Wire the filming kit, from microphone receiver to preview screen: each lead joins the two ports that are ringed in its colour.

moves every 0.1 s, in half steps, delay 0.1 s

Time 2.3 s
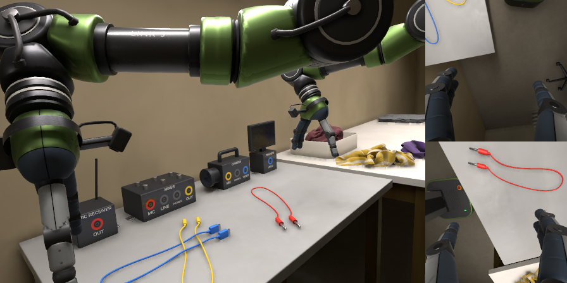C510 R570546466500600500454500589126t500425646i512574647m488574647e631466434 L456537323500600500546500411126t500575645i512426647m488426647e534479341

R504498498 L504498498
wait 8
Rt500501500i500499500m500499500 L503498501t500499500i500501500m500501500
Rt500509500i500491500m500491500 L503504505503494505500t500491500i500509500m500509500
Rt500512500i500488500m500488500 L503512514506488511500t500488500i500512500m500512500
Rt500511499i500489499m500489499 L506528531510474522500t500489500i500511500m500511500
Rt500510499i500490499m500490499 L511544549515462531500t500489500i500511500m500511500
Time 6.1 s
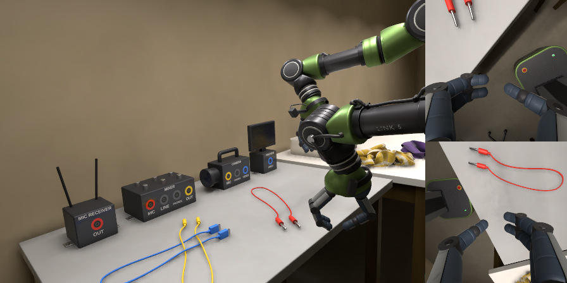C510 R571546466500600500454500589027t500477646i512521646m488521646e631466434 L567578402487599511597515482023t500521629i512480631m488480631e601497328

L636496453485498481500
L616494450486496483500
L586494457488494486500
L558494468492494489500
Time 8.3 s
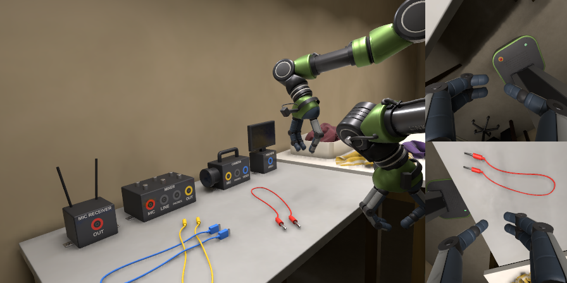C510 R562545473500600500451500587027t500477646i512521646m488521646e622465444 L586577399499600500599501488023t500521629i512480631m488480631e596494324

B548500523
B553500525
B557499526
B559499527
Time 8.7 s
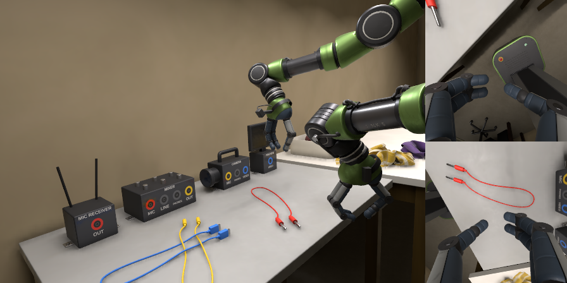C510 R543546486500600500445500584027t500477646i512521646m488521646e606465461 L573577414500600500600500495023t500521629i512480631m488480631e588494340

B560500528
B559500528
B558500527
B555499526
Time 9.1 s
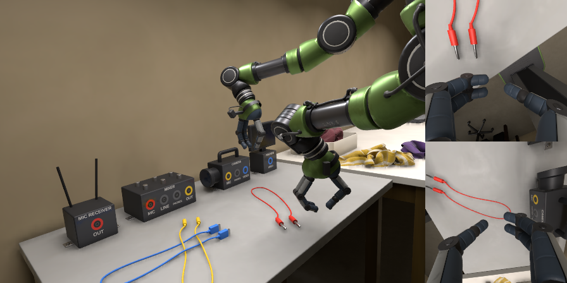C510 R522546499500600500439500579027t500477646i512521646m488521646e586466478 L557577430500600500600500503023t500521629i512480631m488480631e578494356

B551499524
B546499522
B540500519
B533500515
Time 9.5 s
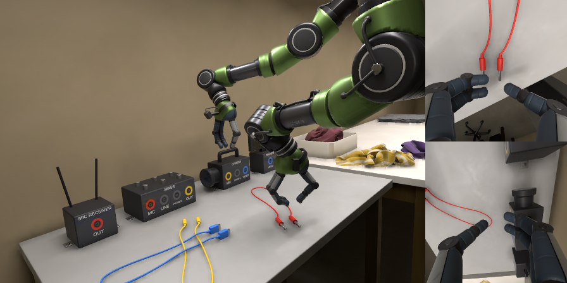C510 R503546508500600500434500575027t500477646i512521646m488521646e570466491 L543577441500600500600500510023t500521629i512480631m488480631e569494369

B525499511
B517499508
B509500505
hold
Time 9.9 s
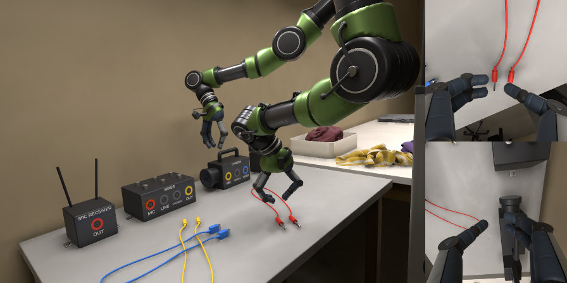C510 R496546511500600500432500573027t500477646i512521646m488521646e563466496 L537577445500600500599500512023t500521629i512480631m488480631e565494373

hold
hold
hold
hold
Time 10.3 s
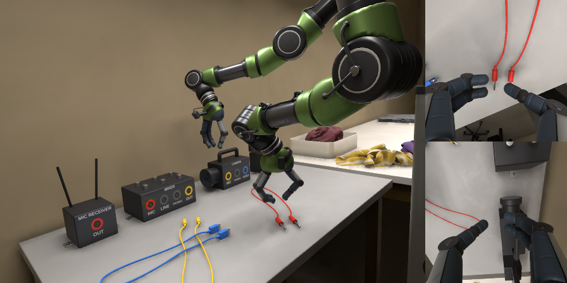C510 R496546510500600500432500573027t500477646i512521646m488521646e562466496 L538577445500600500599500512023t500521629i512480631m488480631e565494374

hold
hold
hold
hold
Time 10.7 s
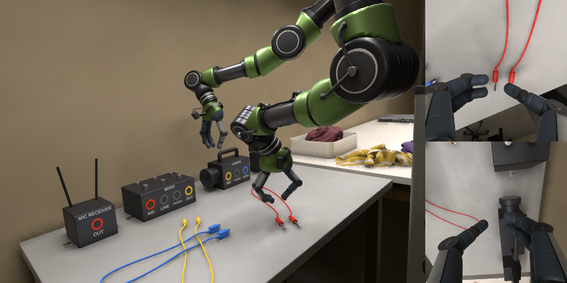C510 R496546511500600500432500573027t500477646i512521646m488521646e562466496 L537577445500600500599500512023t500521629i512480631m488480631e565494374

L503508496
L503520496500498500500
L502540495
L501554493500496500500
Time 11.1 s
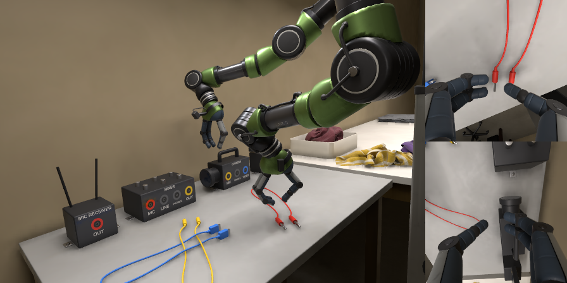C510 R496546511500600500432500573027t500477646i512521646m488521646e562466496 L537580444500600500599500513023t500521629i512480631m488480631e564494374

L501562490
L502562492500496500500
L502552495
L503542496
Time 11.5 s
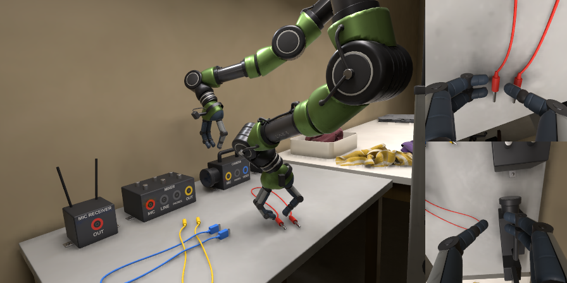C510 R496546511500600500432500573027t500477646i512521646m488521646e562466496 L537591443500600500599500515023t500521629i512480631m488480631e563495377

L502530499
L503520501
L500514500501500502500
Lt500501502
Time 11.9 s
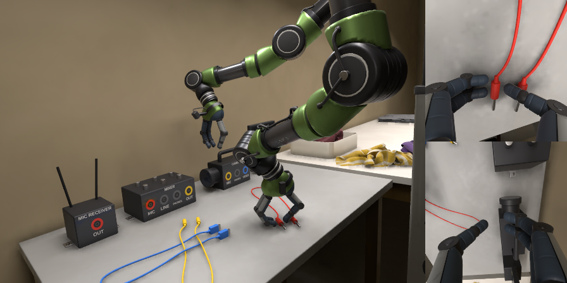C510 R496546511500600500432500573027t500477646i512521646m488521646e562465496 L537593443500600500599500515023t500520628i512480630m488480630e563496378

Lt500500501i500501500m500501500
Lt500497500i500503499m500503499
Lt500494498i500505498m500505498
Lt500494498i500506498m500506498
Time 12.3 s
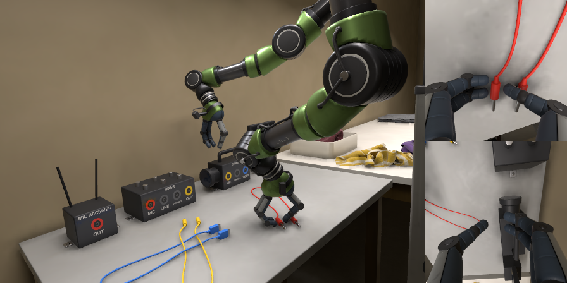C510 R496546511500600500432500573027t500477646i512521646m488521646e562465497 L537594443500600500599500515018t500517626i512483629m488483629e563496379

L502506499m500504500
L504500498t500497500i500503500m500504500
Lt500493498i500506499m500506499
Lt500492496i500506498m500507498
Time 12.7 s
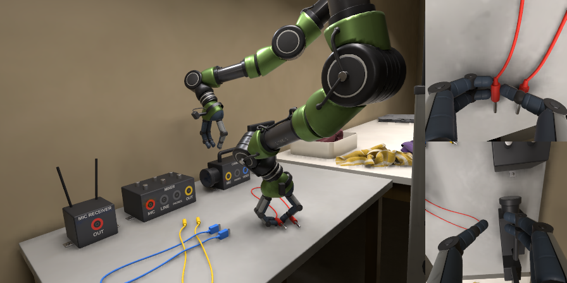C510 R496546511500600500432500573027t500477646i512521646m488521646e562466496 L537594443500600500599500515008t500513625i512487627m488487627e562496378

Lt500492496i500508498m500508498
Lt500492497m500509498
hold
Lt500491496i500508497
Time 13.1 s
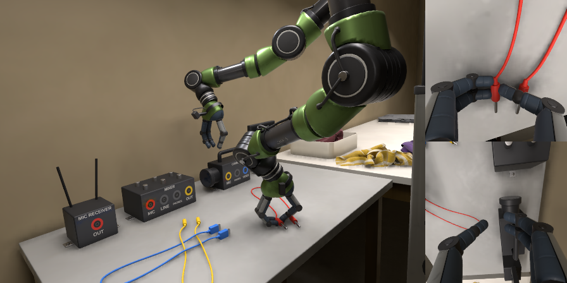C510 R496546511500600500432500573027t500477646i512521646m488521646e562466496 L537594443500600500599500515006t500511626i512488628m488488629e562496378

Lm500509496
L504500498
L504492498
L504482498
L502460499
L500444500500502500500
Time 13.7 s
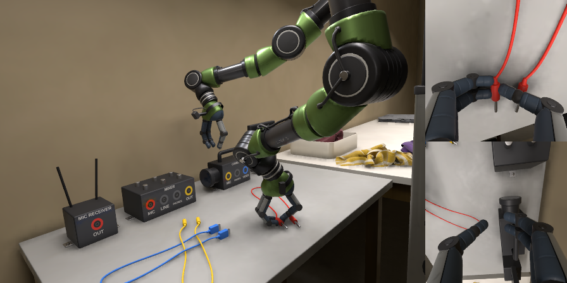C510 R496546511500600500432500573027t500477646i512521646m488521646e562466496 L537592443500600500599500515006t500511626i512489629m488488629e563495377

L493434499500510500500
L484436500501520502500
L467450502501534502500
L455466502502546504500
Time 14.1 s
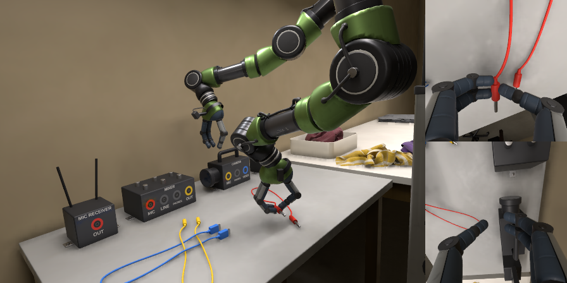C510 R496546511500600500432500573027t500477646i512521646m488521646e562466496 L535582443499600501600501508006t500511626i512489629m488488629e565495376

L442482502504556507500
L438492500507562512500
L436498499509566516500
L437498498511566519500
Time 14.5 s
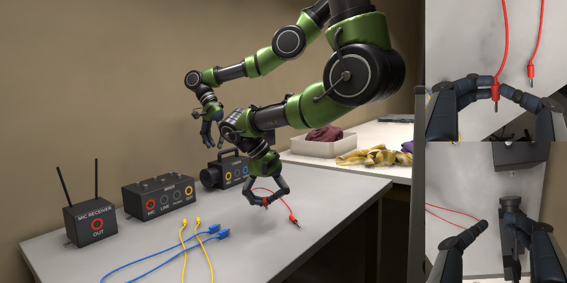C510 R496546511500600500432500573027t500477646i512521646m488521646e562466496 L525579443496600505597505475006t500511626i512489629m488488629e563496381

L437498498509568520500
L440496499506568519500
L441498500502568517500
L441498500499568514500
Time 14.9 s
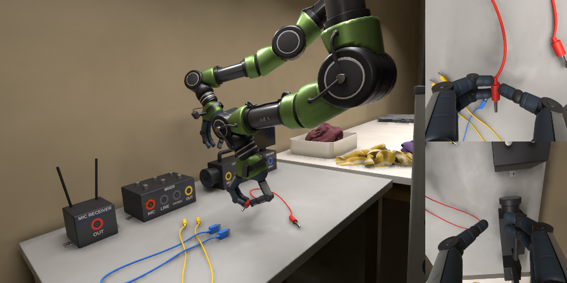C510 R496546511500600500432500573027t500477646i512521646m488521646e562466496 L514578443488598513578517440006t500511626i512489629m488488629e561497384

L439498501494568510500
L439498501490570508500
L439496501486568503500
L437496502482568501500
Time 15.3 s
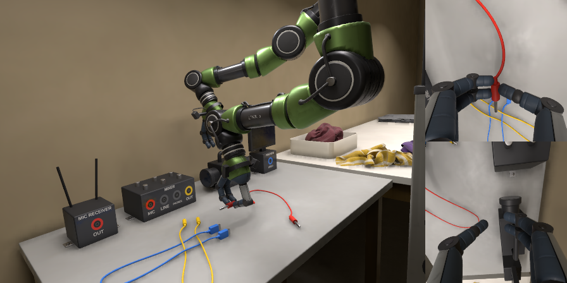C510 R496546511500600500432500573027t500477646i512521646m488521646e562466496 L503578443489598515547519414006t500511626i512489629m488488629e557498389

L436496503479566495500
L433498503477566492500
L431496504479566491500
L431496504483566493500
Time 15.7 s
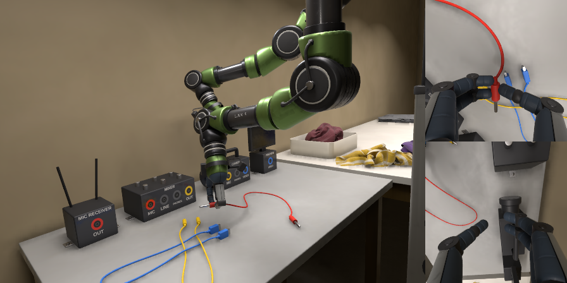C510 R496546511500600500432500573027t500477646i512521646m488521646e562466496 L492578443496600506510507401006t500511626i512489629m488488629e549499398

L433496503489568497500
L434496500493568499500
L434496500496570502500
L432496501499570503500
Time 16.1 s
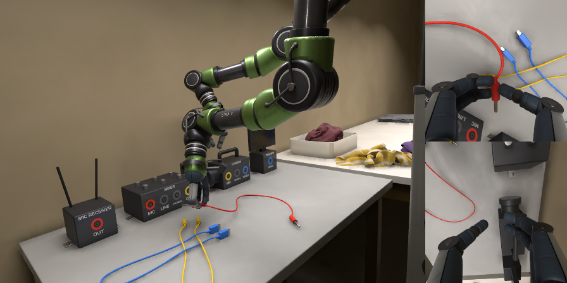C510 R496546511500600500432500573027t500477646i512521646m488521646e563466496 L480578443501600500470501405006t500511626i512489629m488488629e545498402

L435498502501568502500
L436500503500566500500
L438506511498556501500
L442512518499546503500
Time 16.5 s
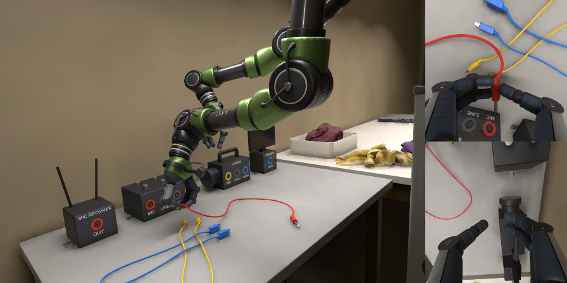C510 R496546511500600500432500573027t500477646i512521646m488521646e562466496 L468578443501600500435501424006t500511626i512489629m488488629e542498404

L451518527501530502500
L461522528501516502500
L471520527501506502500
L483514519
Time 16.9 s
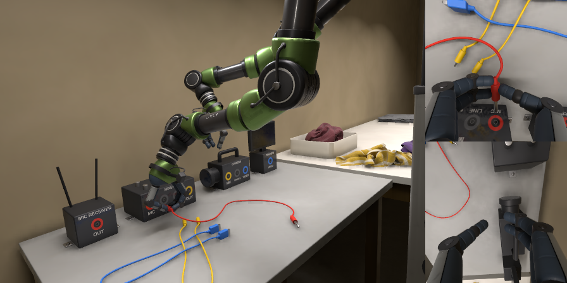C510 R496546511500600500432500573027t500477646i512521646m488521646e563466496 L459581447501600500423500436006t500511626i512489629m488488629e536497408

L492506511
hold
hold
hold
